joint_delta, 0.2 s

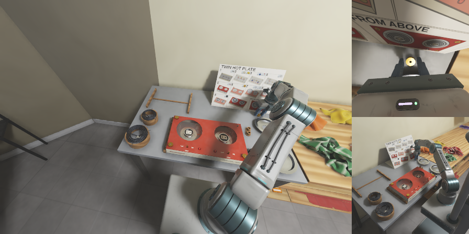R joints 35 61 16 50 -14 71 -33, 668 -327 19, 0 2 -100, 19 -98 -2, 35. Torso joints 424. Base. Camera 1 163 633, 65 11 -75, 17 -99 0

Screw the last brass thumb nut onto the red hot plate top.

R500500500500500500500465 B500500500
